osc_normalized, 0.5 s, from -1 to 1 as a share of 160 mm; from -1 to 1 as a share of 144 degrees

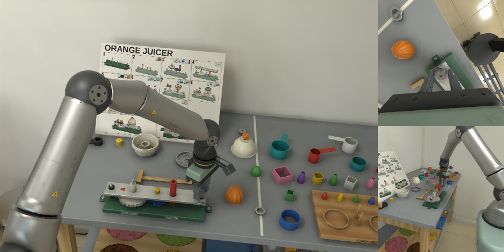R 450 -356 76, 0 0 -100, -87 50 0, 34. Base. Camera -473 -351 990, 81 4 -59, 9 -99 5

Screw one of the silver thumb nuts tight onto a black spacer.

[0.000, 0.003, 0.001, -0.001, 0.000, 0.429, 0.38, 0.000, 0.000, 0.000]
